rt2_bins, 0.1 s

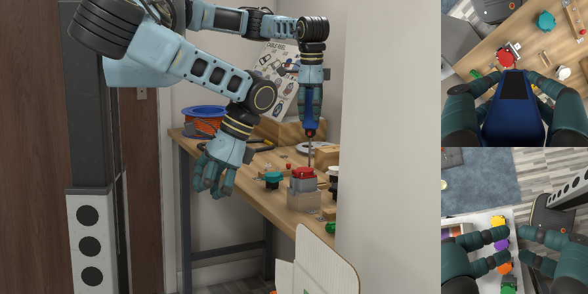R 202 -375 196, -43 -10 -90, -23 97 0, 9, tips 19 -13 109, 19 12 109, -19 13 109, -19 -13 109. L 448 92 254, 1 -1 -100, 20 98 -1, 32, tips 19 24 130, 19 -25 130, -19 -25 131, -19 26 131. Base. Camera 293 -1351 575, -6 96 -28, 100 6 -1

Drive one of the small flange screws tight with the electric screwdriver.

0 128 128 128 128 128 128 235 128 128 128 128 128 128 128 128 128 128 128 128 128 128 128 128 128 128 215 128 128 128 128 128 128 128 128 128 128 128 128 128 128 128
